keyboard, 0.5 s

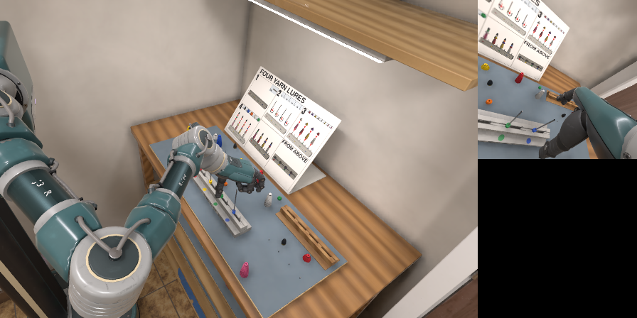R 57 598 555, 11 99 1, 95 -11 28, 96, tips 16 -10 123, 22 101 126, 5 101 126, -10 41 66, -22 39 59. Camera 750, 6 66 75, 100 -10 0

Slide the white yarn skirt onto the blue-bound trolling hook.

> d2 r19 w5 x19 thumb 0 16 2 index 0 -11 1 middle 0 -10 0
